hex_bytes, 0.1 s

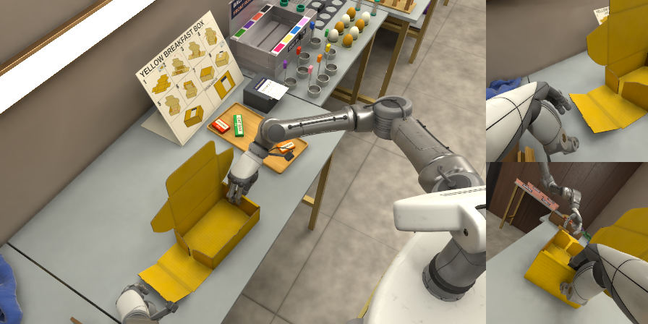R -7 1118 747, -18 96 -20, -64 -27 -72, 4, tips 18 45 131, 26 65 136, 7 66 136, -11 46 60. L -235 1104 408, 22 94 26, 71 3 -70, 55, tips 13 -15 134, 26 -86 135, 7 -86 135, -11 -43 72. Base. Camera 1969, 0 78 62, 100 0 0

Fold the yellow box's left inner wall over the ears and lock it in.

800800800800800800FFF8008008008008008008008008008008008008178268908078207E478A800800800800800800800800800800800800800800800
